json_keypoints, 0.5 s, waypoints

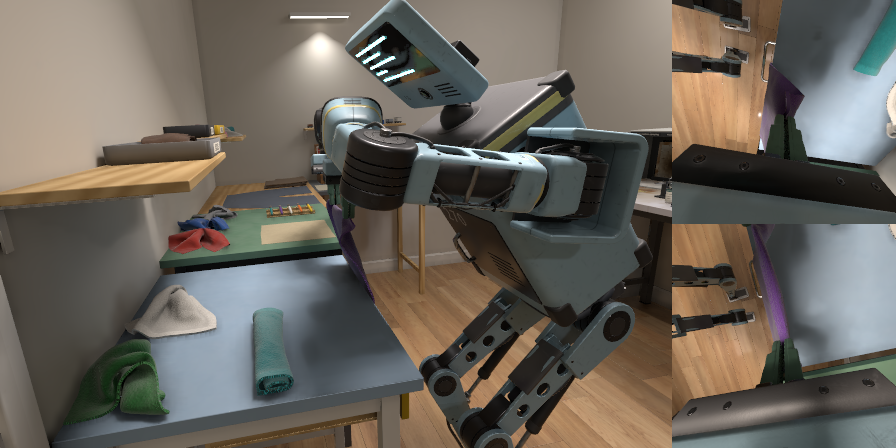R 383 -204 962, 3 22 -97, 100 -1 3, 4. L 382 -46 962, 4 -11 -99, 100 -1 4, 3. Base. Camera 571 801 1162, -18 -95 -25, -98 20 -5
{"right": {"points": [378.4, -230.1, 1078.7, 370.5, -203.5, 961.3, 394.6, -203.7, 962.2]}, "left": {"points": [377.8, -33.2, 1081.1, 393.7, -46.4, 962.3, 370.4, -46.2, 961.5]}, "base": [0.0, 0.0, 0.000]}

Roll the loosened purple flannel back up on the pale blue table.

{"right": {"points": [442.2, -231.5, 1080.2, 441.9, -205.0, 962.5, 467.1, -205.1, 965.1]}, "left": {"points": [442.7, -33.5, 1083.7, 464.6, -46.7, 966.0, 444.7, -46.5, 964.0]}, "base": [0.0, -0.1, 0.000]}
